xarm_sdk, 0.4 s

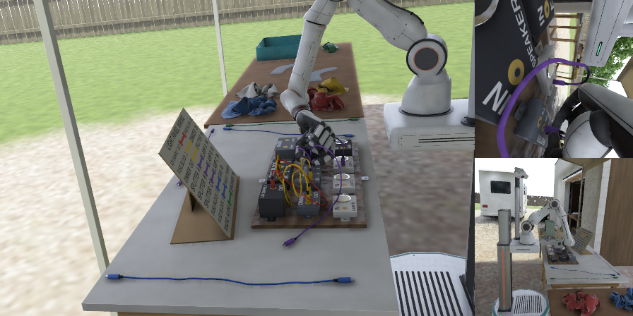R 435 156 57, 28 79 -54, -94 34 0, 0, tips 25 54 153, 26 80 156, 9 64 89, -15 60 80, -31 59 72. Base. Camera 318 1668 687, 21 -91 -36, -98 -18 -11
arm.set_servo_cartesian([434.5, 156.3, 57.5, 179.8, 57.2, -109.9])
arm.set_gripper_position(0)
arm.move_thumb(24.5, 53.8, 153.0)
arm.move_index(25.8, 80.3, 156.2)
arm.move_middle(9.4, 63.9, 88.9)
arm.move_ring(-14.5, 59.8, 79.8)
arm.move_little(-31.0, 59.2, 72.1)
base.move(0.0, 0.0, 0.0)

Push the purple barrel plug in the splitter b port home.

arm.set_servo_cartesian([435.8, 156.3, 47.3, 180.3, 57.3, -109.4])
arm.move_thumb(26.4, 68.8, 145.6)
arm.move_index(28.9, 63.6, 147.1)
arm.move_middle(9.5, 64.1, 88.6)
arm.move_ring(-14.8, 60.6, 79.8)
arm.move_little(-30.4, 59.1, 71.9)
base.move(0.0, -0.1, 0.0)
